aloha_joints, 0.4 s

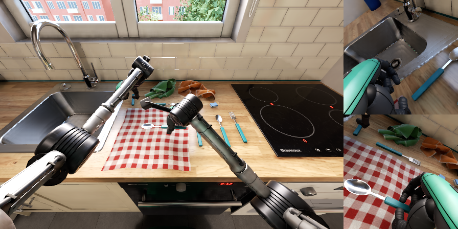R joints 33 12 -42 117 8 -98 58, 459 10 194, 0 22 -98, 99 -11 -2, 3, tips 17 33 107, 18 58 108, 6 45 64, -10 43 57, -22 41 52. L joints 62 8 -38 61 -5 -108 101, 645 210 201, 17 1 -98, -13 -99 -4, 14, tips 17 -26 106, 18 -67 107, 6 -43 74, -9 -41 66, -22 -39 60. Torso joints 290. Base. Head 0 39. Camera 120 0 590, 73 0 -69, 0 -100 0
[1.091, 0.140, -0.660, 1.056, -0.090, -1.889, 1.761, 0.14, 0.017, -0.026, 0.106, 0.018, -0.067, 0.107, 0.006, -0.043, 0.074, -0.009, -0.041, 0.066, -0.022, -0.039, 0.060, 0.584, 0.209, -0.741, 2.039, 0.135, -1.718, 1.011, 0.03, 0.017, 0.033, 0.107, 0.018, 0.058, 0.108, 0.006, 0.045, 0.064, -0.010, 0.043, 0.057, -0.022, 0.041, 0.052, 0.290, 0.000, 0.000, 0.000, 0.001, 0.680]

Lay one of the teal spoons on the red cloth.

[1.089, 0.140, -0.660, 1.058, -0.090, -1.889, 1.761, 0.15, 0.017, -0.026, 0.106, 0.018, -0.068, 0.108, 0.006, -0.043, 0.074, -0.009, -0.041, 0.066, -0.021, -0.039, 0.060, 0.631, 0.213, -0.876, 1.963, 0.183, -1.610, 1.051, 0.00, 0.017, 0.037, 0.105, 0.019, 0.052, 0.105, 0.006, 0.045, 0.065, -0.010, 0.043, 0.058, -0.022, 0.041, 0.053, 0.290, 0.000, 0.000, 0.000, 0.003, 0.681]
